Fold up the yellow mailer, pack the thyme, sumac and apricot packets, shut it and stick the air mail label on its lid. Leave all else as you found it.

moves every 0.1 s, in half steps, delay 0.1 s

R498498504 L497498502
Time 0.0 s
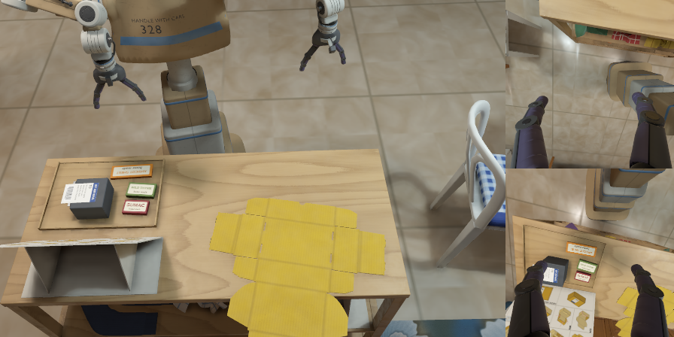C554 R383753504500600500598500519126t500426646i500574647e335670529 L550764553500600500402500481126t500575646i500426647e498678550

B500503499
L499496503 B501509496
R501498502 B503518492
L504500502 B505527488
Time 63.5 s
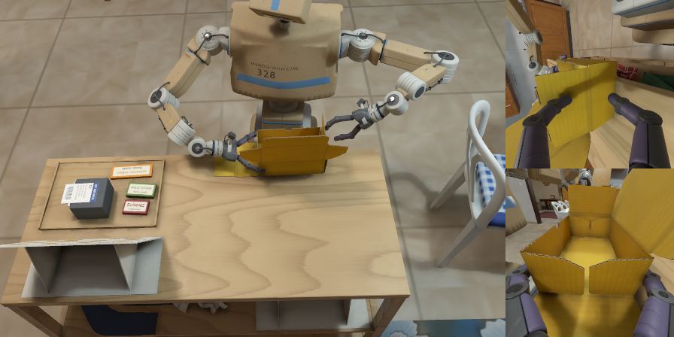C554 R495820500597524503504500400126t500411635i500582641e404801549 L558805509417556497556583502055t500536646i500465647e655771554

Rt500489492i500520487
Rt500489492i500517487 Li500499500
Rt500492493i500512489
Rt500505504i500490506
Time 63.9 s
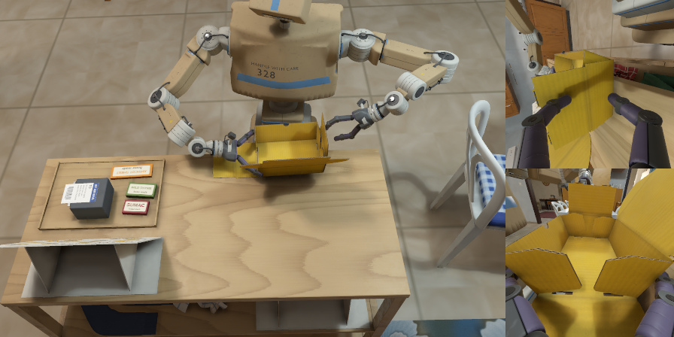C554 R495820500597524503503500400126t500399627i500599631e404801550 L558805509417556497556583502056t500536646i500464647e655771554

Rt500516510i500474514
Rt500525514i500460517 Li500501500
hold
Rt500515508i500478507
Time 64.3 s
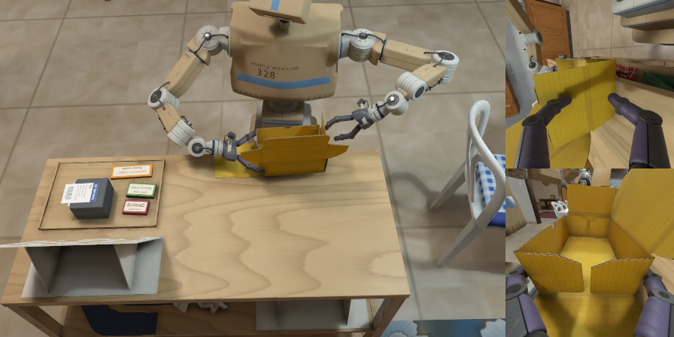C554 R495819500597524503503500400126t500414636i500577643e404801550 L558805509417556497556583502055t500536646i500465646e655771554

Rt500517510i500482507
Rt500501501i500506498 Li500499500
Rt500500499i500510496
Ri500510494
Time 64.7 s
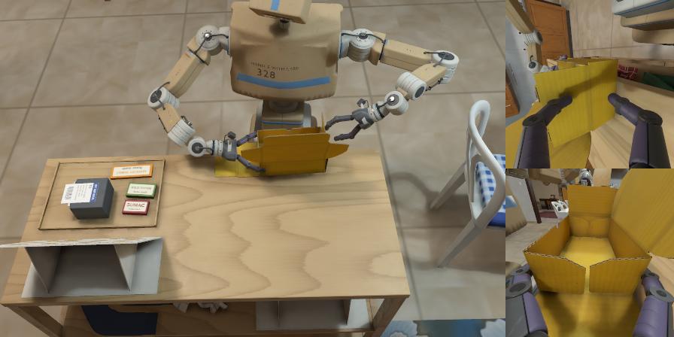C554 R495820500597524503503500400126t500414637i500584641e404801550 L558805509417556497556583502055t500536646i500465646e655771554

Ri500507495
R498496501500500500500i500501498
Ri500495502
Rt500501501
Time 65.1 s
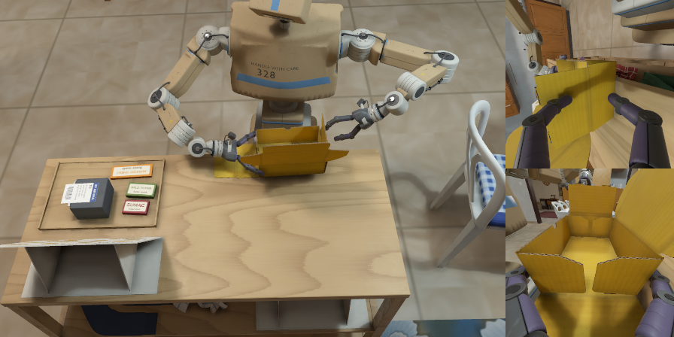C554 R495820500597524504504500400126t500412635i500590636e404801549 L558806509417556497556583502055t500536646i500465646e655771554

hold
hold
hold
L479496504499500491500
L459494506500500481500i500499501
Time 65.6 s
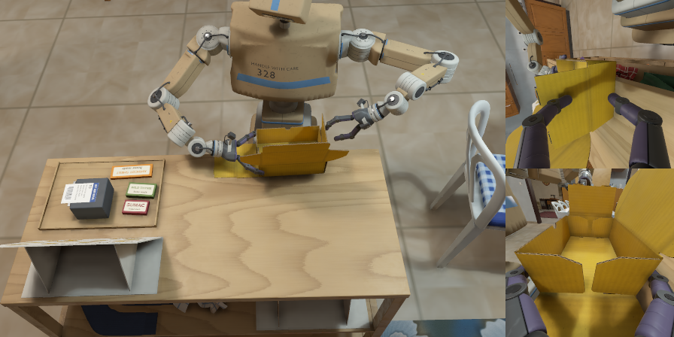C554 R495820500597524503504500400126t500411635i500589636e404801549 L557806509418558497558582502055t500536646i500465646e654771552

R499498503 L449494505500500477500
L451498504501500474500i500498501
L453506503502500468500i500496501
L457514503502500461500i500495501
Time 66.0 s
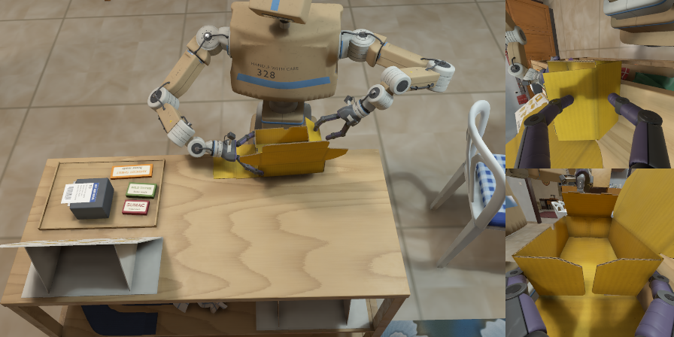C554 R495820500597524503504500400126t500411635i500589636e404801549 L548806510429570497570571503053t500536646i500467646e647769540

L463524501501500455500i500495501e404444418
L469530503502500450500e389424429
L482534501502498450500i500498500e392420449
L492536502500498451500t500498500e399426465
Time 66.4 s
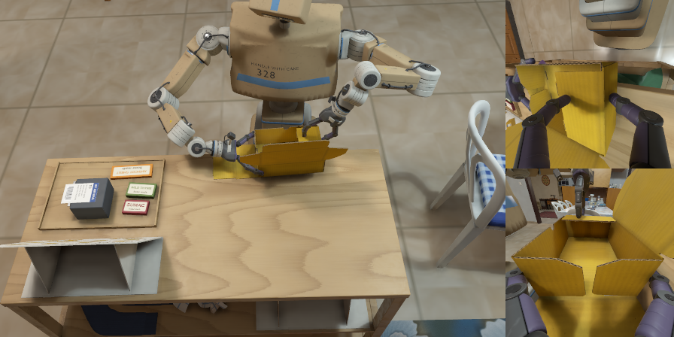C554 R495820500597524503504500400126t500411635i500589636e404801550 L542813510460592499592540504060t500538646i500462647e622753521

L502534503499500456500e406436480
L507532503500500462500t500498500i500501500e416450488
L507518503501500478500i500502500e446472495
L505506501499500491500
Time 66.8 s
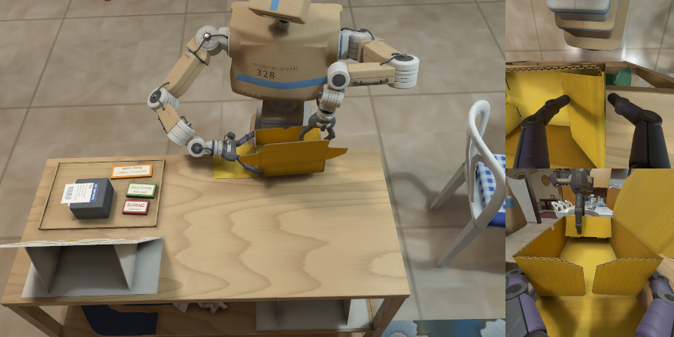C554 R495820500597524503503500400126t500411635i500589636e404801550 L543820510485599500599515504058t500536646i500462647e606742519

Li500503500
hold
Li500504500
Lt500495500i500501500
